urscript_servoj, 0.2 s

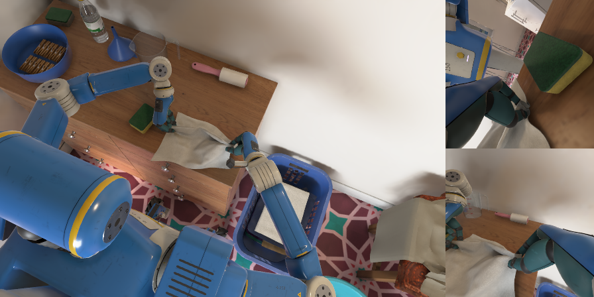R joints 9 60 -15 135 57 -57 60, 459 -142 881, -2 59 -81, 100 7 2, 0, tips 19 35 126, 17 49 125, 6 45 62. L joints 53 43 -53 90 111 -98 -132, 459 82 814, 1 -42 -91, 100 2 -1, 0, tips 13 -40 123, 17 -52 123, 7 -45 63. Torso joints 526. Base. Camera 104 -253 1791, 34 14 -93, 41 -91 2
servoj([0.1618, 1.0540, -0.2678, 2.3553, 0.9930, -0.9862, 1.0477]) # right
rq_move(255) # right
set_thumb([0.019, 0.035, 0.126]) # right
set_index([0.017, 0.049, 0.125]) # right
set_middle([0.006, 0.045, 0.062]) # right
servoj([0.9277, 0.7484, -0.9215, 1.5719, 1.9376, -1.7184, -2.3063]) # left
rq_move(255) # left
set_thumb([0.013, -0.040, 0.123]) # left
set_index([0.017, -0.052, 0.123]) # left
set_middle([0.007, -0.045, 0.063]) # left
set_torso([0.526])
set_base([0.000, 0.000, 0.0000])

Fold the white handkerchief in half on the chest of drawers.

servoj([0.1676, 1.0519, -0.2714, 2.3495, 0.9948, -0.9877, 1.0462]) # right
set_thumb([0.018, 0.061, 0.116]) # right
set_index([0.021, 0.029, 0.116]) # right
servoj([0.9301, 0.7390, -0.9268, 1.5457, 1.9269, -1.7195, -2.3219]) # left
set_thumb([0.021, -0.075, 0.103]) # left
set_index([0.024, -0.019, 0.102]) # left
set_middle([0.006, -0.045, 0.063]) # left
